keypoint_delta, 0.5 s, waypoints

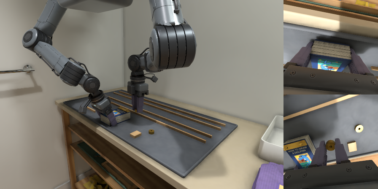R -16 281 732, 0 100 0, 63 0 -78, 24. L -157 349 754, 28 92 27, -69 0 72, 84. Base. Camera 372, 0 28 96, 100 -1 0

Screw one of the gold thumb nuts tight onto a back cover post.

R472504536492501463508501538 L500500500509500491491501510
